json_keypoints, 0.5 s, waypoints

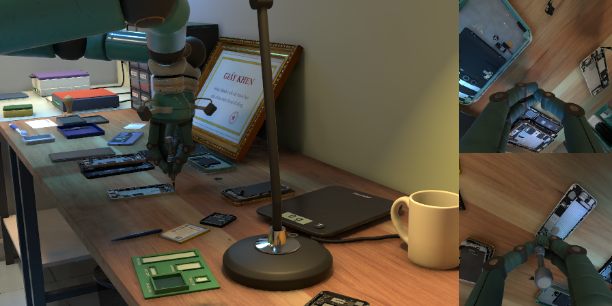R 504 -116 62, 1 0 -100, -50 86 -1, 4, tips 0 -10 145, 12 9 146, -12 13 146. L 563 42 38, -28 -12 -95, -70 -65 29, 0, tips 0 6 145, 12 -4 146, -12 -3 146. Base. Camera 71 -1256 391, 43 87 -25, 90 -45 -2
{"right": {"points": [502.9, -115.7, 181.6, 509.9, -126.0, 61.6, 498.0, -105.7, 61.5], "thumb": [0.0, -9.6, 145.1], "index": [11.5, 9.1, 146.0], "middle": [-11.5, 13.1, 145.6]}, "left": {"points": [596.7, 56.1, 152.1, 556.2, 35.0, 40.7, 570.2, 48.1, 34.9], "thumb": [0.0, 5.7, 145.1], "index": [11.5, -3.9, 146.2], "middle": [-11.5, -3.2, 146.3]}, "base": [0.0, 0.0, 0.000]}

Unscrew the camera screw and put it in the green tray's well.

{"right": {"points": [504.5, -115.6, 179.9, 510.6, -124.4, 60.0, 500.5, -107.1, 59.9], "thumb": [0.0, 4.7, 138.0], "index": [11.5, 3.9, 143.8], "middle": [-11.5, -5.0, 137.4]}, "left": {"points": [596.9, 56.2, 152.0, 556.4, 35.1, 40.6, 570.4, 48.2, 34.8], "thumb": [0.0, 3.9, 144.4], "index": [11.5, -2.4, 145.4], "middle": [-11.5, -1.6, 145.9]}}
